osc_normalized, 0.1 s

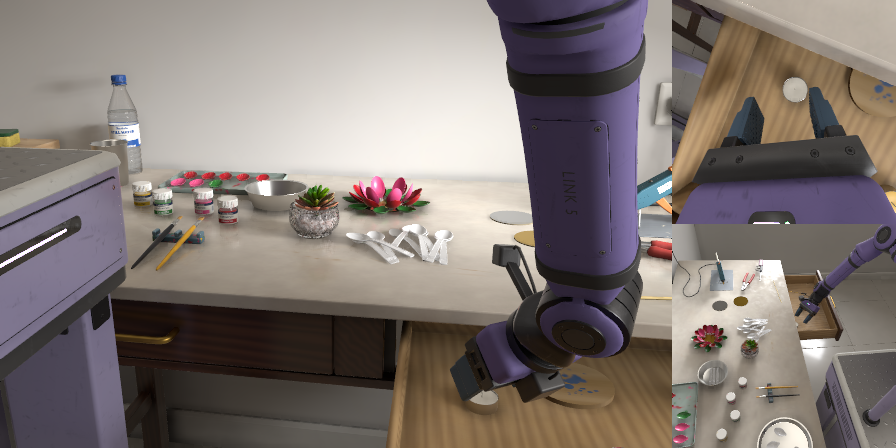R 758 280 63, -35 56 -75, 84 54 0, 58. Camera 688 -347 435, -15 94 -31, 99 16 0

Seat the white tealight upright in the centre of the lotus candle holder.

[0.013, 0.010, 0.000, 0.000, -0.002, -0.058, -0.22]
